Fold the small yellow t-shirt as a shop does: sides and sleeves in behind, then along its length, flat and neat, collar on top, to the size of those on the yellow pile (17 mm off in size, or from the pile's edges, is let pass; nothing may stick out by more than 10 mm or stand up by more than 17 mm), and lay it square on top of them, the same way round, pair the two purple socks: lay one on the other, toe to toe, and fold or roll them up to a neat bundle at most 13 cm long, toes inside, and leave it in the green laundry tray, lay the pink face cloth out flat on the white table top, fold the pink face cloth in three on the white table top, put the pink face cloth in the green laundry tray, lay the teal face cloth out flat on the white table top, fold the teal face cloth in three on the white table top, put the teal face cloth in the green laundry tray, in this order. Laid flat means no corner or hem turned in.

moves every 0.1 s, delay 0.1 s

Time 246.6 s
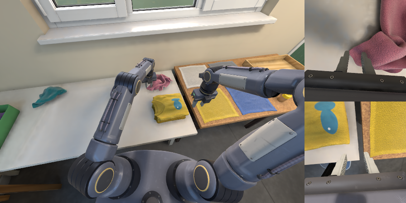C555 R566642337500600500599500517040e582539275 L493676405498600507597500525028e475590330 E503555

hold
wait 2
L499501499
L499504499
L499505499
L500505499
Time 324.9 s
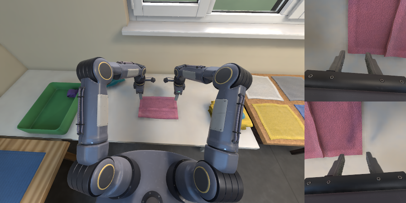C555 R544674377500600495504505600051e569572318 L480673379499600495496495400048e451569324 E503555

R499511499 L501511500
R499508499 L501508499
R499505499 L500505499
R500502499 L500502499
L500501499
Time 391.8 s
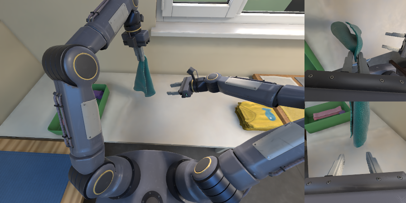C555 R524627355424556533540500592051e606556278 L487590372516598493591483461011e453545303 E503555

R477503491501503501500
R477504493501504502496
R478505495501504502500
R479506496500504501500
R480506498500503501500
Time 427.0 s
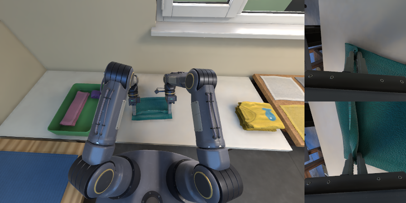C555 R530678345503579438497562579007e546580324 L470678342503579439497561579007e471574324 E503555

R500495493 L500495493
R500495494501500500516 L500496494500500501514
R500497495 L500497494
R500497495500500500503 L500497495501500500503
L500497496
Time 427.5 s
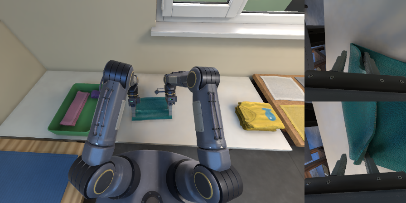C555 R530676342503579439496561579042e547577323 L470676339502579438496562579042e471571323 E503555

R500498497 L500498497500500500500
hold
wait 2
R500499502501500500500 L500499502
R500499505 L500499506501500500500
R499499510502500500500 L500500510502500500500
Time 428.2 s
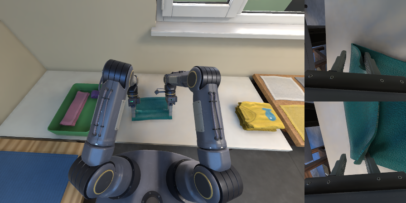C555 R530675342503579439496561579042e547576323 L470675339502579439496561579042e471570322 E503555

R499499513502500500500 L499500514502500500500
R498499517503500500500 L499499517503500500500
R499499518503500500497 L499498518503500500497
R500499519503500500500 L499498519503500500500
R501498519504500500500 L499498519504500500500
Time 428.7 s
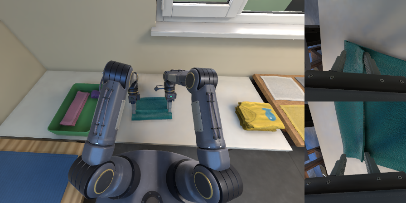C555 R530675350503581442496558581042e546579324 L470675347502581442496558581042e470573324 E503555

R501497519506500500500 L499497518506500500503
R501495518509500501504 L498496517509500501505
R502494518511500501500 L498494517511500501500
R503492518512500500508 L498492517512500500503
R504492518512500500500e499488495 L498491517512500500500
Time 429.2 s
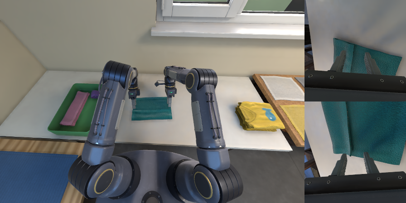C555 R530673360502588452496548588039e546579324 L469674357501588452496548588044e470572323 E503555

R503492518512500501500e499488494 L498491517512500501500
R502493517513500501500 L498493516512500501500
R501493516514500500500 L498494515513500501500
R500493515513500500500 L499494514514500500500
R499494514513500501500 L500494514514500500503
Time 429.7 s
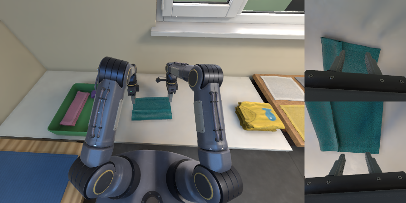C555 R532670370501596474496526596047e547571320 L468670366500596473495527596047e470565319 E503555

R499495513513500501503 L500495513513500501500
R499496510511500500500 L500496511511501501500
R499497508508500500500 L500497508508500500500
R499498505506500500500 L500498505506500500500
L500499502
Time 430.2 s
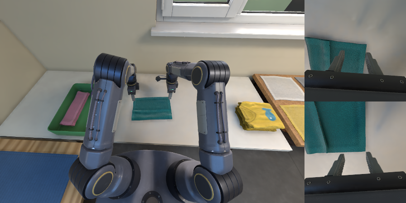C555 R531668376501600493496507600050e547565317 L468668372500600493496507600050e470560315 E503555

hold
L499499500
R500499500
hold
hold
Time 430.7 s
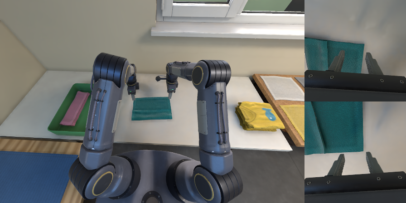C555 R531667377501600496496504600050e547565316 L467668373500600496496504600050e470559314 E503555

hold
R500502499 L500501499
R500504499 L501504500
R500508499 L501508500
R500510500 L501510500
R500512500 L501513501
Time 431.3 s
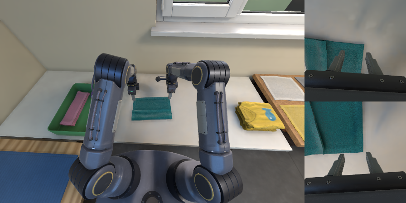C555 R531669377501600496496504600050e547566317 L468669373500600496496504600050e470560315 E503555

R500513500 L501514501
R499513500 L501513501
R499512500 L501511501500499500500
R500509500 L500508501
R500506499 L500506500
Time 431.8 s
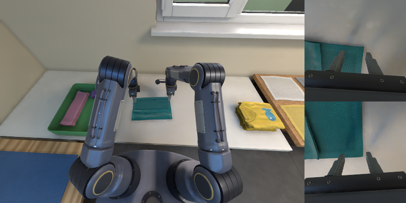C555 R531676378501600496496504600050e546570319 L468676374500600495495504600050e471565318 E503555

R500502500501499500500
hold
R500499499 L500499499
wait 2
R500501499 L500501499
R500503499 L500503499
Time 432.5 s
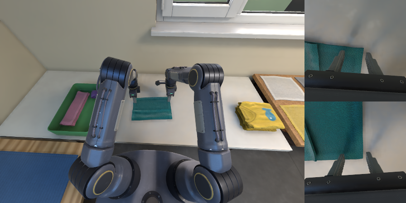C555 R531678378501600496495504600050e546571320 L468678375500600495495505600050e471566319 E503555

R500504499 L500504499
R500504499 L500504499
R500504499 L500504499
R500504499 L500504499
R500504499 L500504499
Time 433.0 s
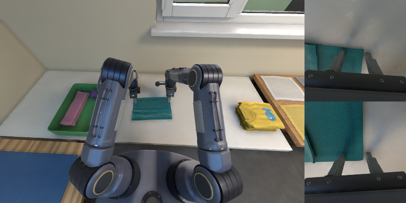C555 R531680378501600496495504600050e546572320 L468680375500600495495504600050e471567320 E503555

R500504499 L500504499
R500499499 L500499499
hold
hold
hold
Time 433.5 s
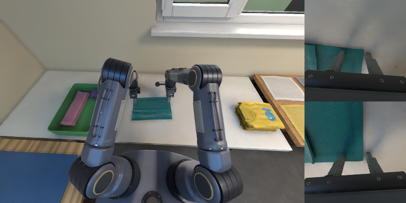C555 R531681378501600496495504600050e546573321 L468681375500600495495505600050e471568320 E503555

hold
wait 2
R500500499500500501500 L500500499501500500500
R500501499 L500501499
hold
hold
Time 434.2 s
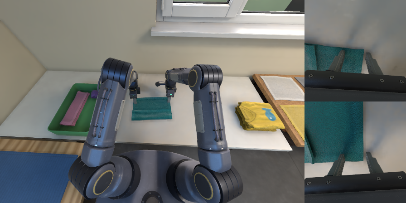C555 R531681378500600496495504600050e546573321 L468681375500600496495504600050e471568320 E503555

R501501499500501500500 L500502499
R501501499499501500494 L500502499500500499494
R500501498 L500501498
R500501496499500500488 L500501496500500500488
R500501495 L500501495
R500501494499500500482 L500501494499500500483
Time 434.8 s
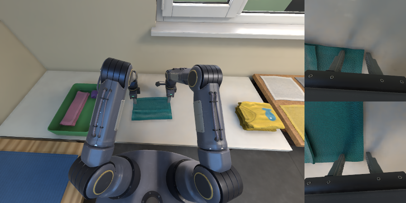C555 R531681377500600494496506600043e547573321 L468681374500600495495505600048e471567320 E503555

R500500496 L500501496
R500501496499500500494 L500502496499500500494
R500501495 L500501495
R500501495499500500495 L500501495499500500494
R500501494 L500501494
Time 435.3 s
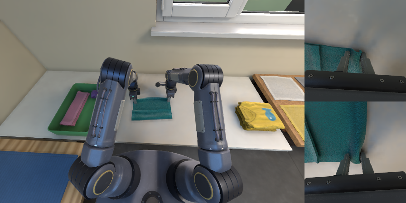C555 R531681375500600493496507600021e547572321 L468681372500600494495506600021e471567320 E503555

R500501495499500500494 L500502495499500500494
R501501494 L500501495
R501501495500500500493 L500501495500500500493
R500501495500500500493 L500501494500500500493
R500501496500500499495 L500501495500500500494
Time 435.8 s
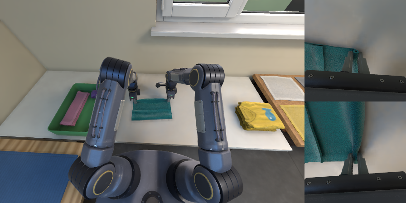C555 R531681373500600492495508600010e547571320 L468681370500600493495507600011e471566320 E503555

R500501496500500499495 L501501497500500500495
L501501498500500500495
L500501498500500500495
L500501498500500500495
hold
hold
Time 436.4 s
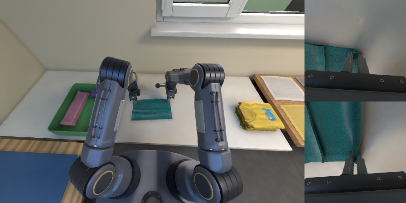C555 R531681373500600492496508600007e547571320 L468681370500600493495507600010e471566319 E503555

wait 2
R500499498 L500500498
R501497497501500500500 L500497497501500500500
R501493496502499500500 L500494496502500500500
R501490495503499501500 L501490495503500500500
R500488494504500501500 L500488494503500500500
R500487492504500500500 L500487493503500501500
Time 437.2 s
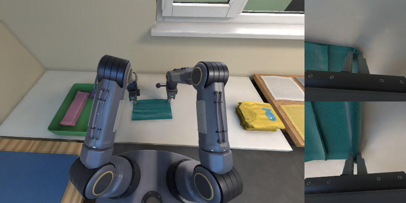C555 R531678371500600495495505600007e548568318 L469678368501600496495504600010e471563317 E503555

R500487492504500500500 L500488492503500501500
R501488492504500500500 L500488492504500500500
R501489491505500500500 L501488491505500500500
R500488490505500500500 L500488490505500500500
R500488488506500500500 L501488488505500501500
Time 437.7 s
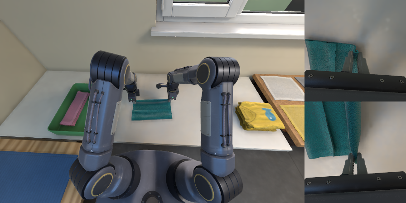C555 R532672367500600503495497600007e549559312 L469672364500600503495497600010e471555311 E503555

R501489488506500500500 L500489488505500501500
R501491487506500500500 L501491487505500500500
R501493487505500500500 L501493487506500500500
R500496487506500500500 L500496487506500500500
R501498487506500501500 L500498486506500501500
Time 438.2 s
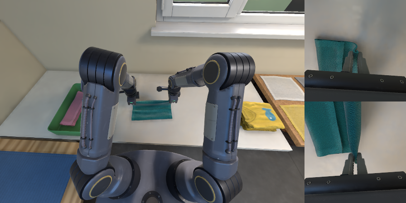C555 R532667361499599513495487599007e549551304 L469668358499599513495487599010e471548303 E503555

R500500486507500501500 L500501486507500501500
R501502485507500500500 L501502485507500500500
R501503485507500500500 L501503485507500500500
R501504486507500500500 L501504486507500500500
R500506487507500500500 L501506487506500501500
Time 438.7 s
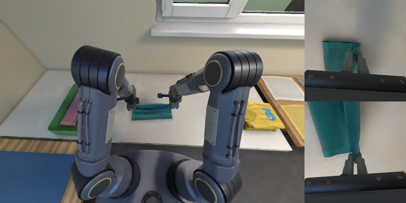C555 R532668354498597526495474597007e546546299 L469669351499597525495474597010e471544297 E503555

R500507488506500500500 L501506488506500500500
R501507489505500501500 L500508489505500500500
R501509489505500501500 L500509489505500500500
R500510490504500500500 L500510491504500500500
R500509492504500500500 L500509492504500500500
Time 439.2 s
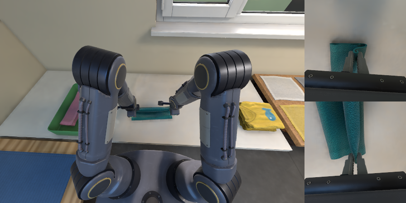C555 R532673349497594535495465593007e539546297 L470673346498594535496465594009e472544297 E503555

R500507494503500500500 L500507494503500500500
R501505496502500500500 L500505496502500500500
hold
R500500499501500500500
hold
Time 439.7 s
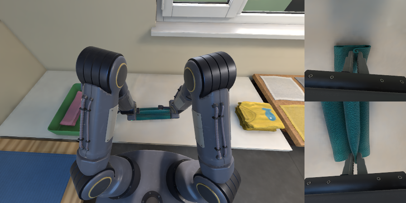C555 R533676347497592539495461592007e533548298 L470676344498592538496462592009e472546300 E503555

hold
hold
R500498502500500500511 L500498501501500500510
R500497504500500500523 L500497504501500500521
R500497506 L500497505
R500497506500500500533 L500497506500500500531
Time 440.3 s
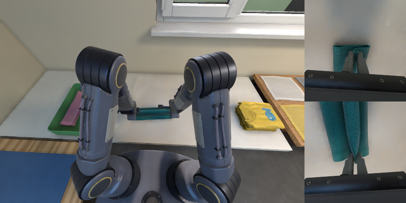C555 R533675348498592539495461592007e533548298 L470675345498592539496461592009e472546300 E503555

R499497505 L500497505
R499497504500500500510 L500497505500500500505
R499498503 L500498503
L500498501
R500499500
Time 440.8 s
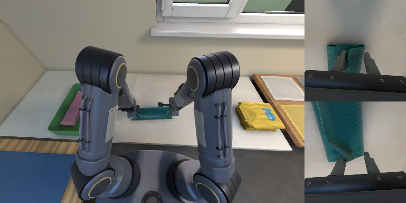C555 R532674351498592539495461592042e535547298 L470674348498592539496461592042e471546300 E503555

L500499499
hold
hold
R500498497 L500499498
R501497495 L500497496
R501496494 L499495494
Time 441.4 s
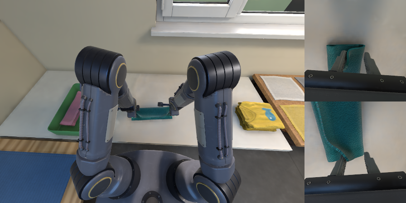C555 R532673351498592539495461592042e535547298 L469674348498592539496461592042e471546299 E503555

R501495492 L499495492
R502494492 L498494492
R504493492500500500503 L497493491500499500503
R506493493499500500500 L496493492498500500500
R508493494497500500505 L494493492497500500505
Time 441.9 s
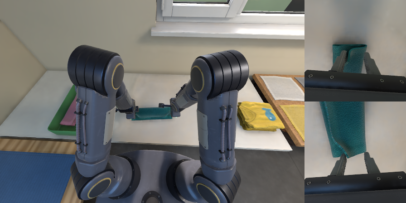C555 R534671347498592539495461592042e536545295 L469671344498592539495461592042e471543296 E503555

R510493494496500500500 L491493493496500500500
R511493495496500500500 L490494493496500500507
R511494495496500499500 L489494495496500500500
R510494496496500500504 L489494496496500500500
R506495498496503501500 L493495497496503501500
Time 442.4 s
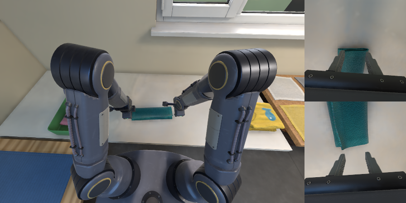C555 R539668345498595532495468595051e545542293 L464668341498595532495468595049e466540293 E503555

R503495499496508501500 L497495498496507501503
R501496499497512501500 L498495499497512502500
R500496499497515502500 L498495500497515502500
R500496499497517502500 L499496499497517502500
R500495499497517502504 L500496499497517502500
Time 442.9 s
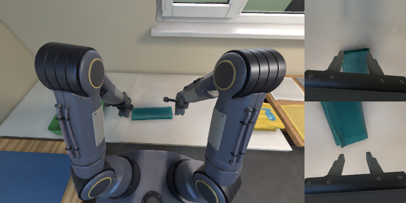C555 R540666345501597526514474596051e548541291 L462666341501597526513474596052e462539291 E503555

R500496499498517502500 L500496499498518502500
R500496500498517503505 L499496500498517503504
R500496499497517503500 L499496500498517503500
R500496499497517502503 L500496499497517502505
R499496499497517502500 L500496499497517502500
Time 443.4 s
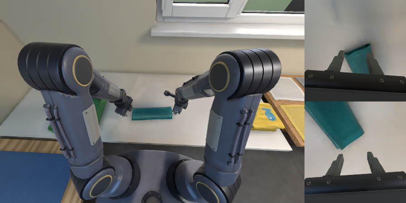C555 R540664345503598521543480588057e545540290 L462664341504598521544480588056e455538291 E503555

R499496499498517502500e490501500 L499496500497517502500
R500496500498517502500e490501500 L500496500497517502500
R500497500497517502500e492502501 L500496500498517502503
R500497500497517503500 L500497499498517503500
R500497500498516503504 L500497500497516503500
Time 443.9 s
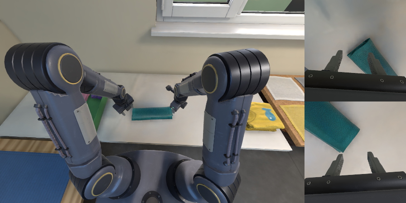C555 R540662345505599514569486571057e540541290 L462662341506599514569486571060e450538292 E503555

R500497499497517502500 L500497500497517502500
R500497500497517502505 L500497500497517502500
R500497500498517502500 L500497500498517502500
R500498500498516503503 L500497500498516503503
R500498500497516503500 L500498501498516502500
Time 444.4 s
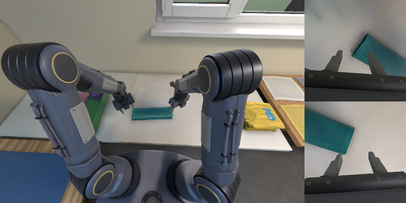C555 R540661345505600508588492547063e538542291 L461661341505600508588492547060e447539293 E503555

R500498501497517502500 L501498501497517502505
R500498500497517502500 L501498501497517502500
R499498500498517502500 L500498501497517503500
R499499500498516502500e494504504 L500499501498516503500
R499499501498513502503 L500499501498513502500
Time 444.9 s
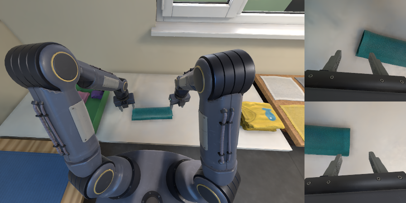C555 R540660346502600502598498519063e537543292 L461660342501600502598498519065e445540295 E503555

R500499501498510502500 L500499501499510501500
R500499500499507501500 L500499500499507501500
hold
R500499499500501500500
L500499499500500500500
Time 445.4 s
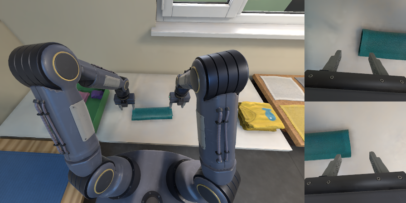C555 R539660346500600500600500505066e535544293 L461660343500600500600500505065e445541296 E503555

hold
hold
L501500499
hold
hold
L500499499
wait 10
R497501499500500501500 L503501500
R494503500 L507502500500500499500
R490505500500500502500 L511505501500500498500
R488507500500500503500 L513507502500500497500
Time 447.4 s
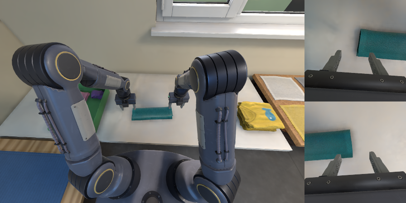C555 R538661346499600500600501505066e535544294 L463661343501600500600499505065e446541297 E503555

R486510501500500503500 L514510502500500497500
R486512501500500503500 L514512502501501497500
R488513500500501503500 L512513501501501496500
R490514499500501504500 L510514500500500496500
R493516499 L508515500500500497500
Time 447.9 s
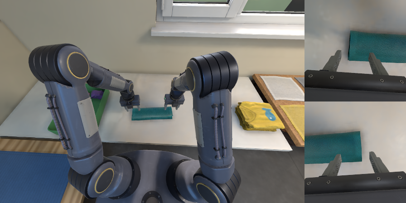C555 R531667347493600499600507504066e534547297 L470667345507600500600493504065e447545302 E503555

R495516500500500502500 L506516500
R497516499500500502500 L503516499501500499500
R498514499 L502515499
R499512498 L501512499500500499500
R499508499e498506505 L501507499500500499500
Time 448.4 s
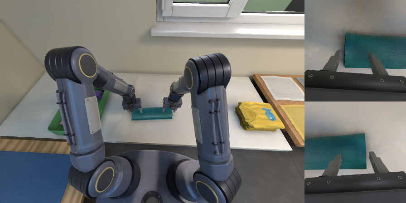C555 R529675347490600499599510504066e535552303 L472676345509600500599491504065e449549308 E503555

R500504499500500501500e498504503 L500504499
Re499501502
hold
hold
hold
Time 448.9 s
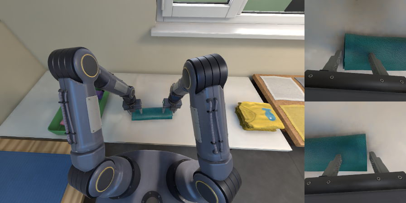C555 R528677347489599499599511504066e534553304 L472678345510600500599490504065e448551310 E503555

R500501499 L500501499
R500503499 L500503499
R500505499 L500505499
R501505499 L500505499
R500504500 L501504499
R500504499 L501504499
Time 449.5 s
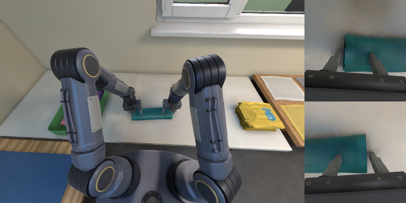C555 R529679347489599499599511504067e535554306 L472679345510600500599490504065e449552311 E503555

R500505499 L500505499
R500499499 L500498499
L500497499
hold
hold
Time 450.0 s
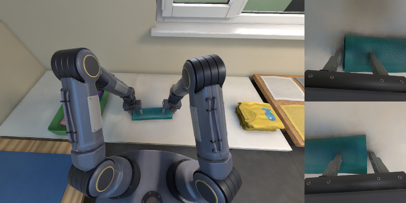C555 R528680347489599499599511504066e535555306 L472680345510599500599490504065e449552311 E503555

hold
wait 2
R501500499501500499500
L500501499
R500500499
hold
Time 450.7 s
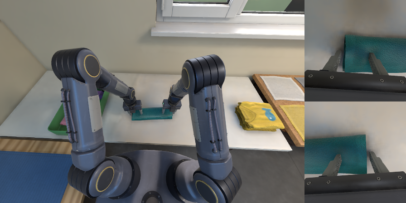C555 R529680347490599500599510504067e534555306 L472680345510599500599490504065e449553311 E503555

R500501499 L500500499500500500500
R500501499500500500496 L501501499500500500496
R499500499 L502501499500500499500
R497500499 L503500499
R496500499500500501500 L504500499500500499500
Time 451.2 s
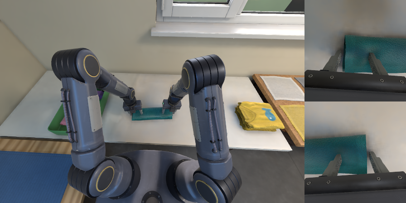C555 R528680347489599500599511504066e534555306 L473680345511599500599489504061e448553312 E503555

R496500499500500502500 L504500500500500499496
R497500499500500502496 L505500500500500498500
R496500499500500502500 L504500499500500498496
R496500499500500502496 L504500499501500498500
R496500499500500502500 L504500499501500498496
